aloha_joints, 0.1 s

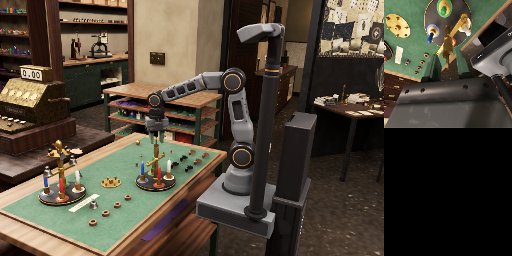R joints -15 5 109 0 66 59, 435 99 226, 0 1 -100, -70 -71 0, 34. Torso joints 526. Base. Camera -301 1276 731, 41 -86 -30, -90 -44 4
[-0.254, 0.093, 1.898, 0.008, 1.150, 1.033, 0.36, 0.526, 0.000, 0.000, 0.000]

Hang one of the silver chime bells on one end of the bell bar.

[-0.292, 0.037, 1.863, 0.001, 1.231, 0.943, 0.33, 0.526, 0.000, 0.000, 0.000]
